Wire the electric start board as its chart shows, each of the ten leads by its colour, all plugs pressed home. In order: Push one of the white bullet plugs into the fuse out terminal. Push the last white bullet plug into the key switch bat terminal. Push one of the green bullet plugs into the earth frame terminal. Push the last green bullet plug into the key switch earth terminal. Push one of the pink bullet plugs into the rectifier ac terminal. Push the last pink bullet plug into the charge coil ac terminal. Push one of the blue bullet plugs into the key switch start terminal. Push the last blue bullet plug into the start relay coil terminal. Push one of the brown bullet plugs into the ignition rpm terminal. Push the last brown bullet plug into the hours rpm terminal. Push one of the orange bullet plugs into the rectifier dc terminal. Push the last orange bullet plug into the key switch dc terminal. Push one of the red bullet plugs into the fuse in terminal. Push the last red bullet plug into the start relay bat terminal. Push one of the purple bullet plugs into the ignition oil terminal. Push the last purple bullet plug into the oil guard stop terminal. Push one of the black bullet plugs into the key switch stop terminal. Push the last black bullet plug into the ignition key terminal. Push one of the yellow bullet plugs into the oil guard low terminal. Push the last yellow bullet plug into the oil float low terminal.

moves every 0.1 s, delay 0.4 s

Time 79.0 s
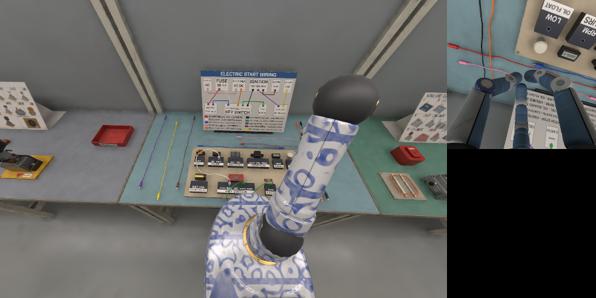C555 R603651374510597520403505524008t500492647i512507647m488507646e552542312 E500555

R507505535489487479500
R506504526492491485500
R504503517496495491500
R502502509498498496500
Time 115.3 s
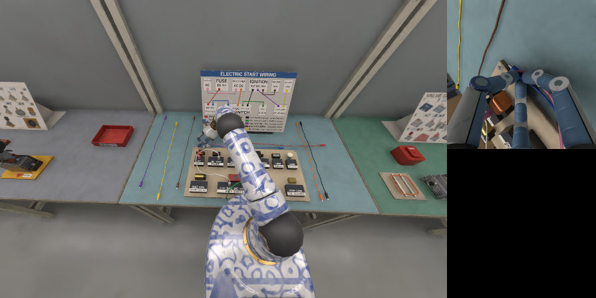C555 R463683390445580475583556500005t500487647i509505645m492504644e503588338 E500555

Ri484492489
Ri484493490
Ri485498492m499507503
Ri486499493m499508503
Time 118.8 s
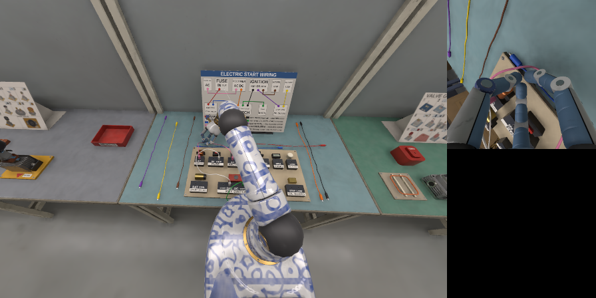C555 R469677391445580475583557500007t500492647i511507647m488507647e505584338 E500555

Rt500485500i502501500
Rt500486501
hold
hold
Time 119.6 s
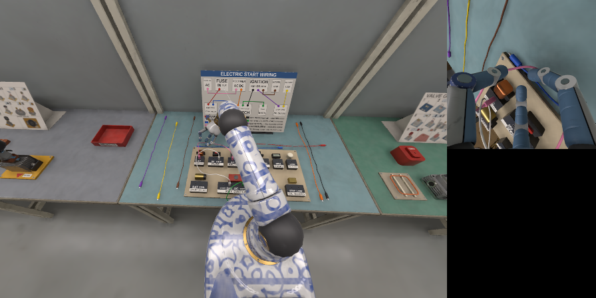C555 R469677391445580475583556500030t500468646i516510647m483509647e505584338 E500555

R512483499501498499500
R523479499504494499500
R537485499509486499500
R549493498513477498500
R551497498515471498500
R548498498516468498500e510492499
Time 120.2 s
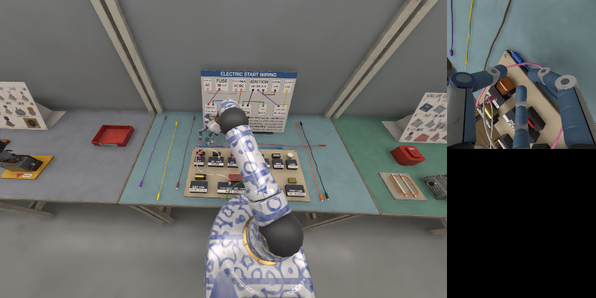C555 R472672391446581475583556502031t500468646i516510647m483509647e507578336 E500555

R544499498515467498500
R542499498514466497500
R540499499513465497500
R539499499511463497500
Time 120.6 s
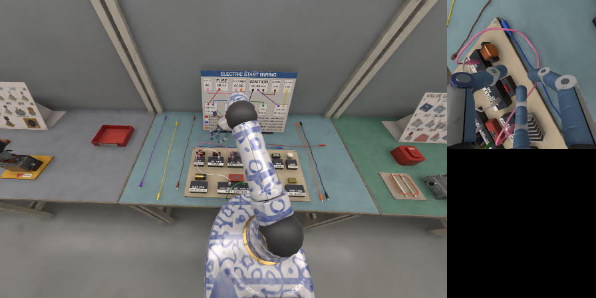C555 R492669391456586475576550541031t500468646i516510647m483509647e513573336 E500555

R538499499510463497500
R538499499509463497500
R537499498507463497500
R536499499505462496500
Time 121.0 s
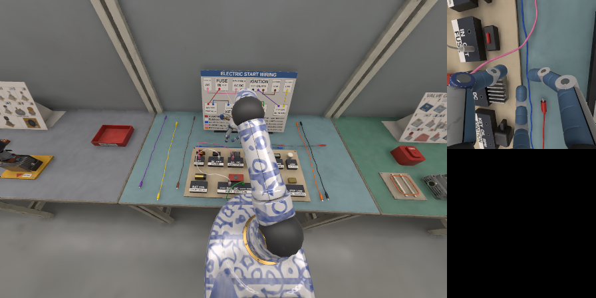C555 R510668390471593476545536582031t500468646i516510647m483509647e517570336 E500555

R537499499504462496500e504498500
R537499499502462497500
R537499499501462497500
R538500499499462497500
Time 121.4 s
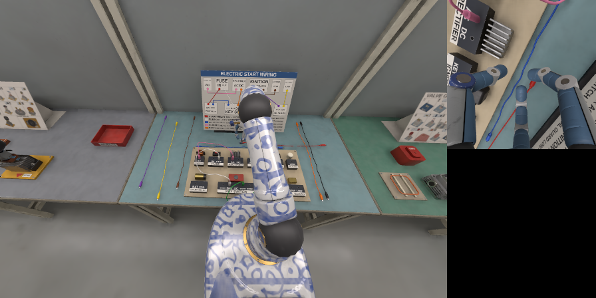C555 R527668390487596476496524597031t500468646i516510647m483509647e522567335 E500555

R540500498498462496500
R540499498496463496500
R542499499495464496500
R545499499494464496500
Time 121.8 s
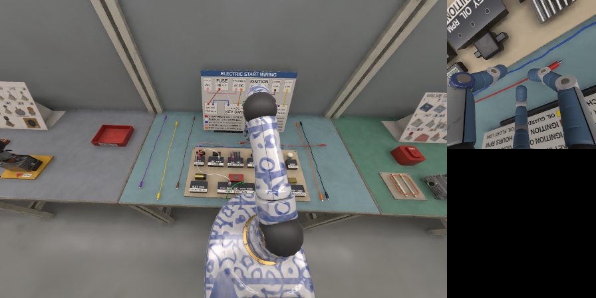C555 R546668389506597477440522577031t500468646i516510647m483509647e525566335 E500555

R548500499492466497500
R549501498492470497500e514505504
R541510499494477497500
R528518499496486497500
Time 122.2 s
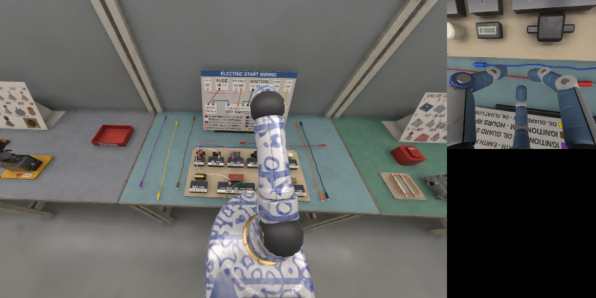C555 R562667389521595478412528539031t500468646i516510647m483509647e531565335 E500555

R515518500498494498500
R506512500
R501506499
hold
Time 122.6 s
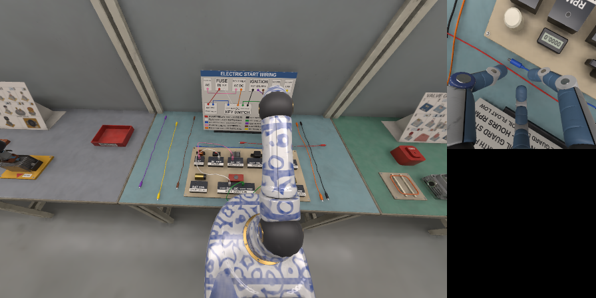C555 R581670388532592479406533500031t500468646i516510647m483509647e537569338 E500555

hold
hold
R501502500
R502504500500499500500
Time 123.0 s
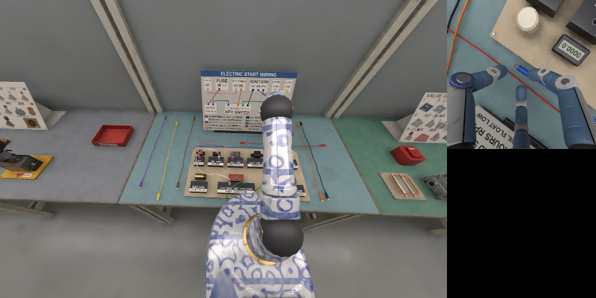C555 R583675388534592479406534497031t500468646i516510647m483509647e537571339 E500555

R503508500
R505512499501499501500
R506514499501499501500
R506514499
R504512499
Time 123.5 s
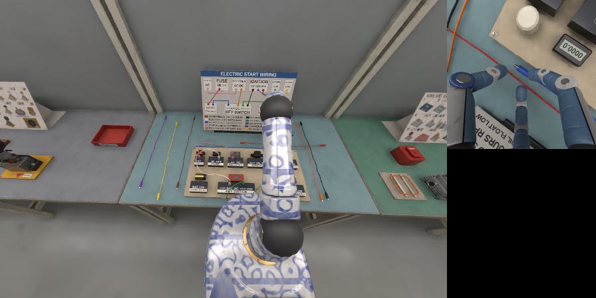C555 R584676388534592479406534496031t500468646i516510647m483509647e538573339 E500555

R503509499
R502505499
R502504498i502501501
Ri504502502
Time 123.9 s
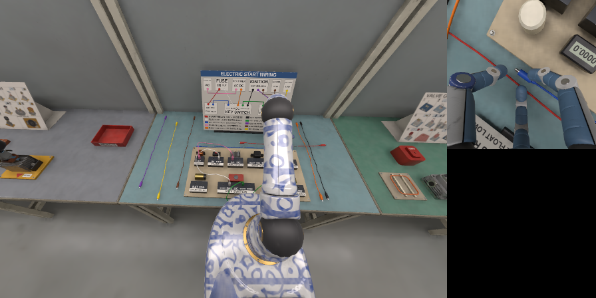C555 R586683388534592480406533495030t500468646i516510646m483509647e540576341 E500555

Ri506503503
Ri508503504
Ri510504504
Ri511505505
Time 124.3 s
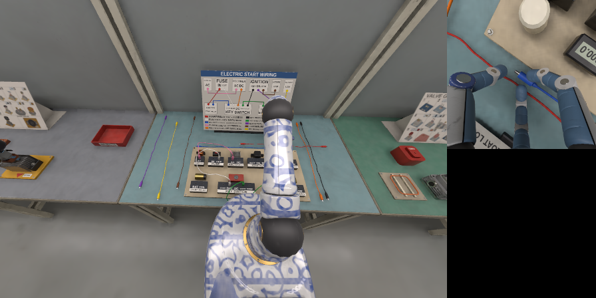C555 R587683388533592480406533495028t500468646i515509646m485508646e540576341 E500555

Ri513506505
Ri507503503m508495500
R501504498i499499501m516491490
Ri485491491m516491490
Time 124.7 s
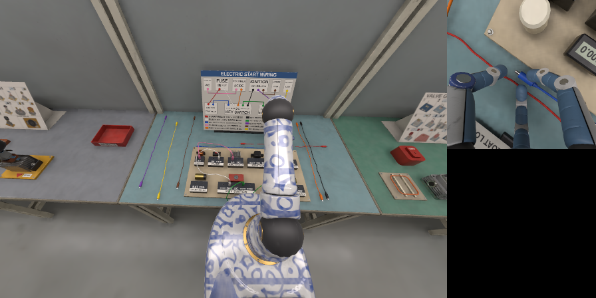C555 R587683388533592480406533495028t500468646i515509646m485508646e540576341 E500555

Rm515492489
Ri486493492m516494488
Rm515495488
Rm509499494
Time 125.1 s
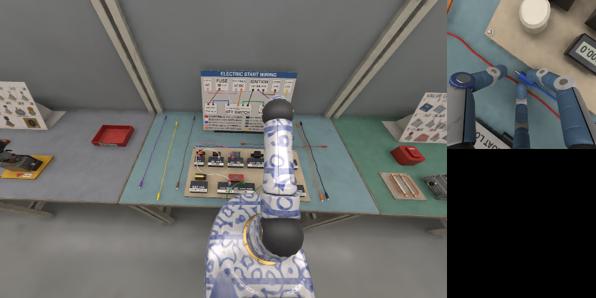C555 R587684388533592480406533495020t500468646i513507646m494503643e540576341 E500555

Rm501503501
Rm497503504
hold
Rt500501500
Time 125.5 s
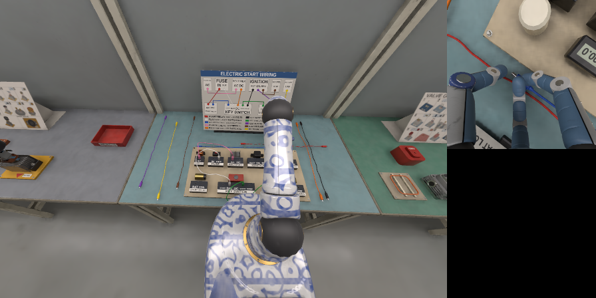C555 R587684387534592480406533495016t500468646i503502640m511493628e540577341 E500555

Rt500505497
hold
R500499500t500504497
R499496500t500502498
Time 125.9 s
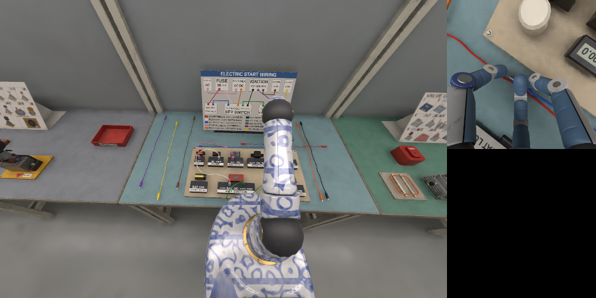C555 R587684387534592480406533495015t500468646i502502640m510493629e540577341 E500555

R497491500500500499500
R489487502502502493500t500502498m497503503
R480485504505505485500
R476490504508508477500
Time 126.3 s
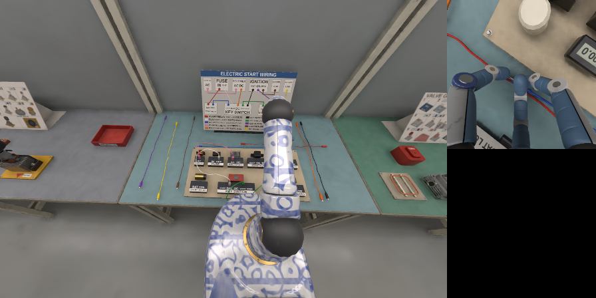C555 R587684387534592480406533495012t500473643i502503640m510493629e540576341 E500555

R477494504509509474500t500501499
R482497504508507479500
R487498503506504486500
R494499501503502493500
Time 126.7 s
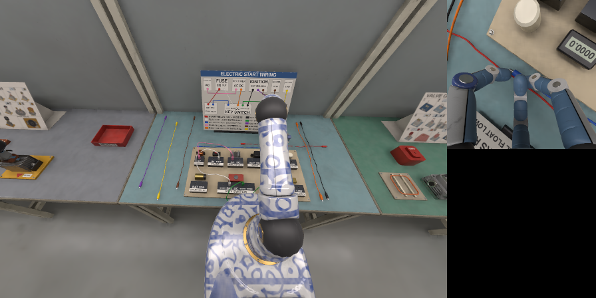C555 R581678389550585483414551504010t500475641i502503640m509493629e525575340 E500555

hold
hold
hold
hold
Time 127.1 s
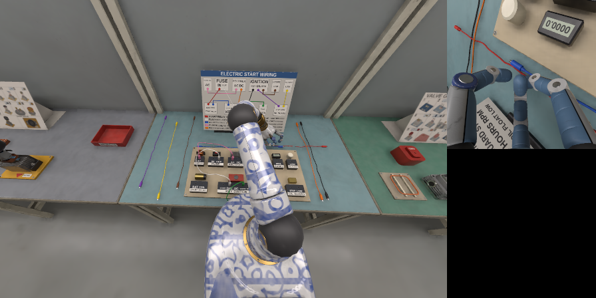C555 R576677390566574486428568516010t500476640i502503640m509493629e511581339 E500555

Rt500515500i510504507m491507510
R500500500i510504506m486509512
Rt500514499m486510512
Rt500507499m486508510
Rm488506509
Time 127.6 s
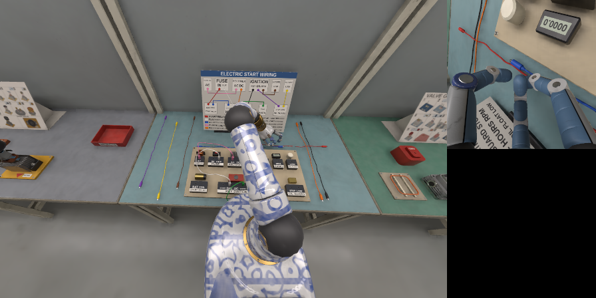C555 R576677390566573486428568516009t500477640i502503641m509493629e510581339 E500555

Rt500501501m490504507
Rt500495505m494502504
hold
hold
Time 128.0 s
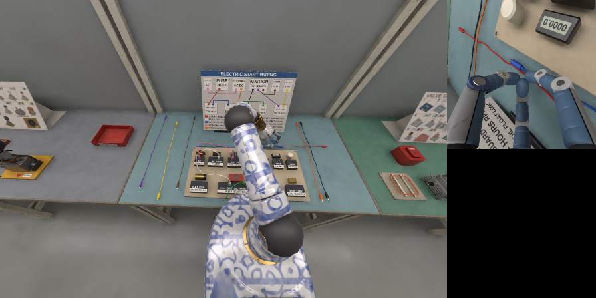C555 R576677390566573486428568516004t500491642i512507647m494505643e510581339 E500555

hold
hold
R502501500
R505503499500500502500
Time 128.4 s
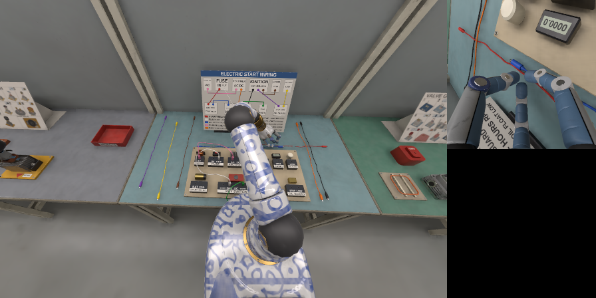C555 R576677390566574486428568516011t500486646i512507647m489507647e510581339 E500555

R510506499501500505500
R514508498501500508500
R516510498501500508500
R515510498502500507500
R510511498
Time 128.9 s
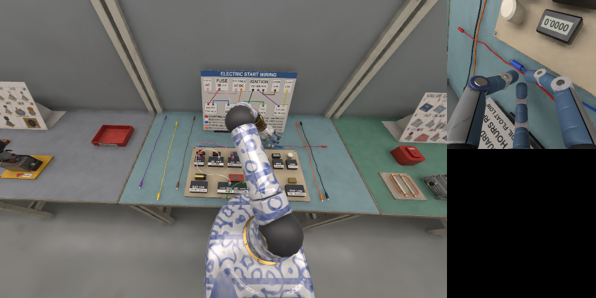C555 R577678390565575486427566516011t500486647i512507647m489507647e513580339 E500555

R506510499
R502507500
R502506499i503503502
Ri505505503m497505502
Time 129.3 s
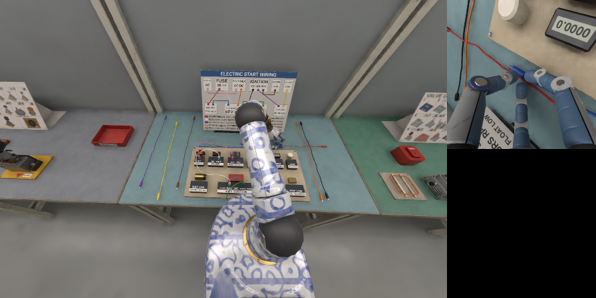C555 R583683389557581488420558517011t500486647i512507647m489507647e521579341 E500555

Ri508508505m495508504
Ri510510505m493511505
Ri511512505m493513505
R501505498i513512505m492514505
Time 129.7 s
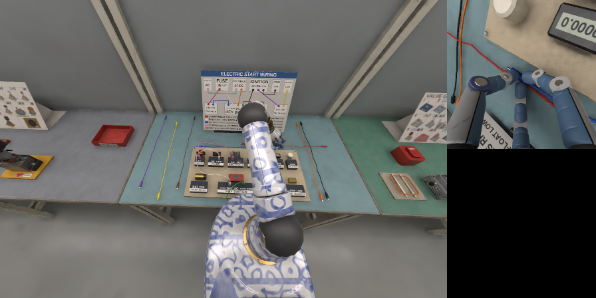C555 R584684389556582488420558517007t500486647i509504645m490504645e521580341 E500555

Ri514512505m491514505
Ri516512505m490514505
Ri500501501m504501500
Ri487492491m516493490
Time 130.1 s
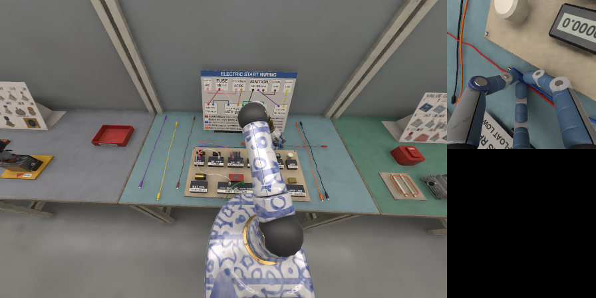C555 R584684390556582488420558517009t500486647i510507646m490506645e521580341 E500555

Rm515493490
Ri490496493m512498493
Rt500502500
Rt500504499
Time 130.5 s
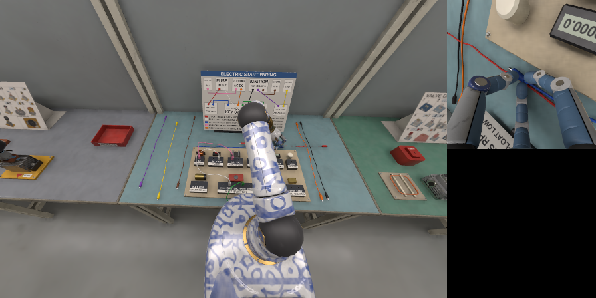C555 R584684389556582488420558517006t500486647i509505645m492504644e521580341 E500555

Rt500505499
Rt500506498
Rt500507498i491497495
hold
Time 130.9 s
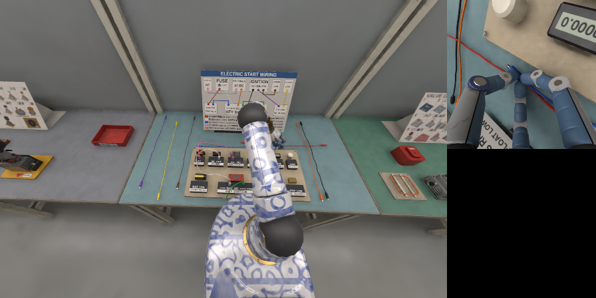C555 R584685389557582488420558517005t500485647i508503644m492502643e521580341 E500555

hold
hold
hold
R501500499e498501500
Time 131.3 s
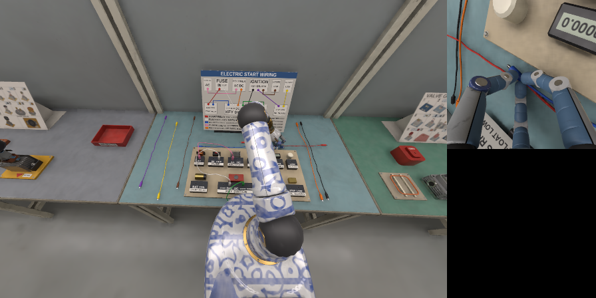C555 R584685389557581488420558517004t500486647i508503644m492503644e521580341 E500555

R501495499
R501487499
R500481500t500495500i490496494
R500483500t500492500i490495493
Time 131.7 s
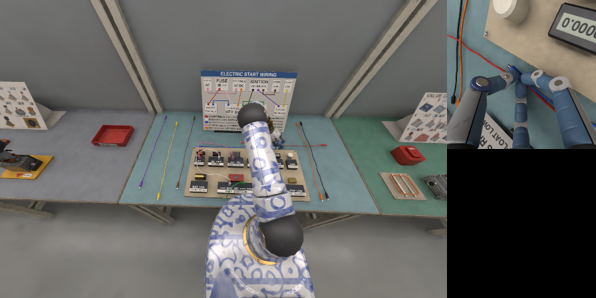C555 R584684389557582488420558517004t500487647i508503644m493503644e521580341 E500555

R500488500t500490500
Rt500494500i489496493
R500498500t500502500m509499495
Rt500505500
